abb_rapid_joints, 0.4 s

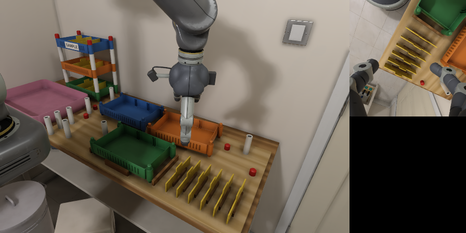R joints 71 19 31 114 -26 58 -79, 410 -323 1099, 3 2 -100, 88 48 4, 96, tips 0 -67 176, 30 124 157, 0 53 178, -30 124 157. Torso joints 856. Camera -60 -571 1422, 74 45 -50, 53 -85 3
MoveAbsJ [71.1,19.2,31.4,113.6,-25.5,58.2,-79.2], vmax, fine, tool0;
g_MoveTo 96.4;
Set_thumb [0.0,-66.8,176.2];
Set_index [30.3,124.4,156.9];
Set_middle [0.0,53.0,178.0];
Set_ring [-30.3,124.4,156.9];
Set_torso [855.9];

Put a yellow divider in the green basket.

MoveAbsJ [63.1,22.2,25.0,117.5,-23.0,45.8,-39.1], vmax, fine, tool0;
g_MoveTo 64.5;
Set_thumb [0.0,-52.0,176.1];
Set_index [30.3,124.2,157.3];
Set_middle [0.0,33.8,178.0];
Set_ring [-30.3,124.2,157.3];
